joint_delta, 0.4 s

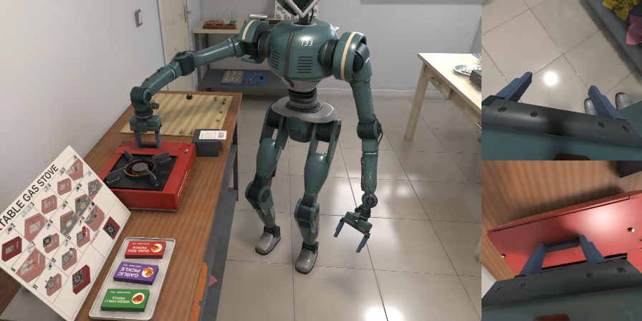R joints 73 42 -75 55 78 -85 -15, 578 -381 901, 0 0 -100, -46 89 0, 66. L joints -11 18 -1 34 -64 25 -122, 224 370 467, 51 -17 -84, -34 -94 -2, 110. Torso joints 432. Base. Camera 1447 608 1618, -71 -46 -53, -54 84 -1

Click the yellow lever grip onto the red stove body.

R503500502499503494498508 B500500500
